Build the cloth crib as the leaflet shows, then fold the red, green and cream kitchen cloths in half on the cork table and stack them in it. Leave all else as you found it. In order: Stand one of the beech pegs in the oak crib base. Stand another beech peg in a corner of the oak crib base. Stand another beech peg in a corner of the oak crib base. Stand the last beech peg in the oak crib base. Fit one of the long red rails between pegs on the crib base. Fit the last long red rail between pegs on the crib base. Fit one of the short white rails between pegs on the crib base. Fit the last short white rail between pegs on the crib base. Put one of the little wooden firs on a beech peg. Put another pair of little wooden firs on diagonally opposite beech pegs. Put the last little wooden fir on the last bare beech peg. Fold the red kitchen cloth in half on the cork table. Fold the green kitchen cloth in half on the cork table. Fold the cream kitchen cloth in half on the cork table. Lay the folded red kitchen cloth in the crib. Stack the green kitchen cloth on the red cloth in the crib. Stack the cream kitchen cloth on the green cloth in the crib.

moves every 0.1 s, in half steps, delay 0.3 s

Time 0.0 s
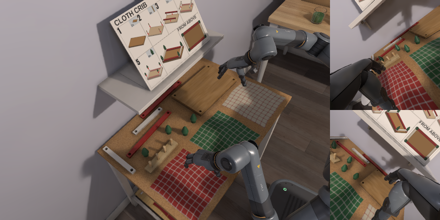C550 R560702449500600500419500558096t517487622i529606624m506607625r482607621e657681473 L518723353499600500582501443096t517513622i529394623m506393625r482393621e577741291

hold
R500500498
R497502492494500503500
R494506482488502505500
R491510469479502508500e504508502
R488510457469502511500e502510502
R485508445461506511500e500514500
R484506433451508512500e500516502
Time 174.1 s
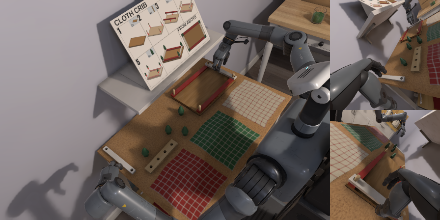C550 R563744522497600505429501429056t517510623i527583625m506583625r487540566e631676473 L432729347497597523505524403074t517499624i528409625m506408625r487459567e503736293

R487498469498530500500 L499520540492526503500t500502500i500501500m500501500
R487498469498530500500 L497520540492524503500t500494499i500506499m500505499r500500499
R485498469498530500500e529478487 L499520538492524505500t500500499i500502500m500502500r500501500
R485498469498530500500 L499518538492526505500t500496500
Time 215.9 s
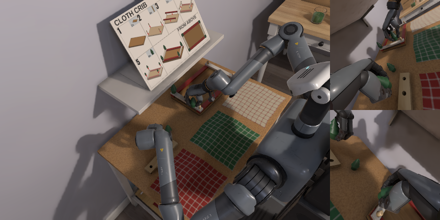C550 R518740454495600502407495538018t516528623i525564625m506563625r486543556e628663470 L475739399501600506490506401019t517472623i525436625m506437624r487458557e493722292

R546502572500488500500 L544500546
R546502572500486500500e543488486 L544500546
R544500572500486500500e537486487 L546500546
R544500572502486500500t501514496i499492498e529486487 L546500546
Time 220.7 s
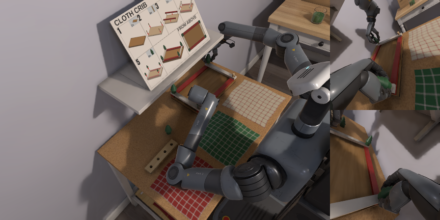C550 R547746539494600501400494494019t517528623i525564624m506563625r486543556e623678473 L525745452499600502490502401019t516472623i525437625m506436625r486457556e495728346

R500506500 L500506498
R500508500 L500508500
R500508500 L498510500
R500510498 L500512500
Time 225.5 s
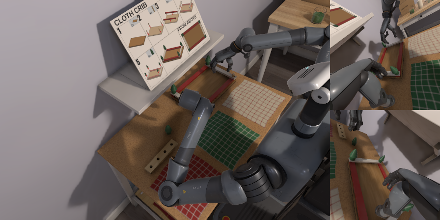C550 R558729494499600501401499511058t516510623i527584625m506584624r487540567e662663460 L514720425500600505490505401058t517490623i527416625m506416624r487460567e488724329

R438502427500508500500 L455498444
R437502425500508500500 L455498444
R435500425498508502500 L455498446
R438502427498508502500 L455498446e516508454
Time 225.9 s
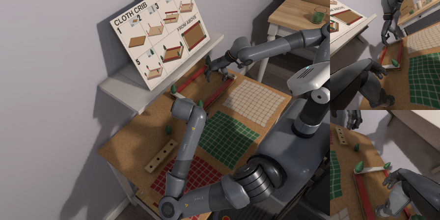C550 R547729478501600500401501516058t516510623i527584625m506584624r487540567e659661461 L506718412500600506490506401058t517490623i527416625m506416624r487460567e488724316

R438502427500506500500 L453498446
R438500427500506500500e425494516 L453498446
R436500427500508500500e419494513 L453498446
R436502427500508500500e414496509 L455498444
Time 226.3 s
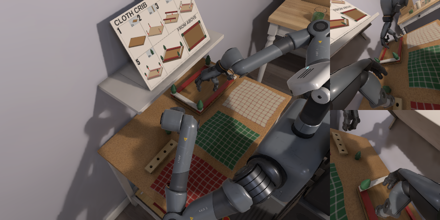C550 R532730460501600500402501522058t516510623i527584625m506584624r487540567e643661467 L495718399500600506490506401058t517490623i527416625m506416624r487460567e492726302

R434506431500508502500e410500504 L455498444
R431512440500506502500e407504498 L455498446
R425518446500506500500 L453498446
R421524451500506500500 L453498446
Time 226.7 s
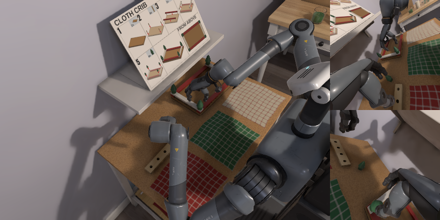C550 R520730447501600500404501527058t516510623i527584625m506584624r487540567e630660469 L486718388500600506490506401058t517490623i527416625m506416624r487460567e495727295

R420526453500506502500 L453498446
R420526455500506502500e407520474 L455498444
R422526455500506502500e409520466 L455498444500500500500
R424530456500506502500e417524463 L455498446e510488473
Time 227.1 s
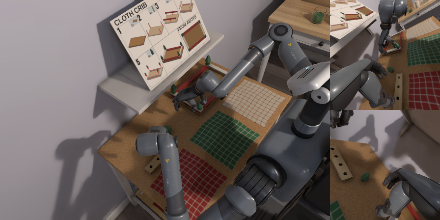C550 R503734436501600500405501532058t516510623i527584625m506584624r487540567e609662468 L476717377500600506490506401058t517490623i527416625m506416624r487460567e498728289

R439544465500504500500e431532468 L455498446e507476463
R458560476500502500500e450540474 L455496446e504478472
R479564486498502500500e469540485 L462496455e503488484
R492558495 L471498466e502484482
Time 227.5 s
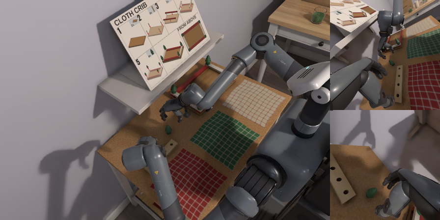C550 R485742425501600500407501536058t516510623i527584625m506584624r487540567e585668459 L465717363500600506490506401058t517490623i527416625m506416624r487460567e502726282

R498544500500500500500 L480498476e502478480
R498530498 L488500483e502480482
R500516498 L493500489
R500510500 L496500494
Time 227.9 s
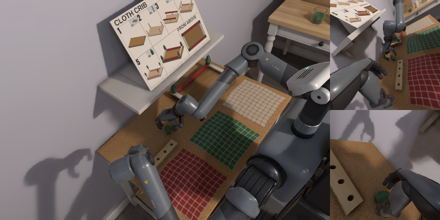C550 R482753423502600499407502537058t516510623i527584625m506584624r487540567e581674457 L459716356500600506490506401058t517490623i527416625m506416624r487460567e502724279

hold
hold
R500500500 L500498500
hold
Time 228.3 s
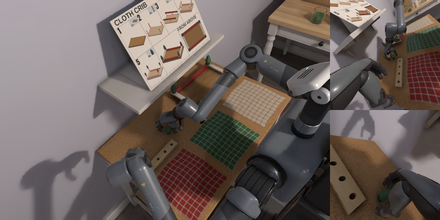C550 R482757423502600500407502537058t516510623i527584625m506584624r487540567e580677456 L457717354500600506490506401058t517490623i527416625m506416624r487460567e503722277

hold
hold
R502506502
R504510502
R504510502
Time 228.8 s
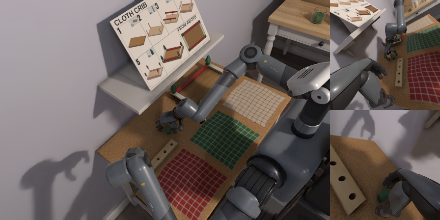C550 R482757423502600500407502537058t516510623i527584625m506584624r487540567e580677456 L457716354500600506490506401058t517490623i527416625m506416624r487460567e502722277

R502508502
hold
R500502500
R500502500
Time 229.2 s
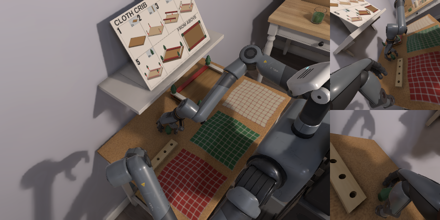C550 R482759423502600500407502537058t516510623i527584625m506584624r487540567e580679456 L457716354500600506490506401058t517490623i527416625m506416624r487460567e502722277

hold
hold
hold
Rt500506500i500495500m500494500
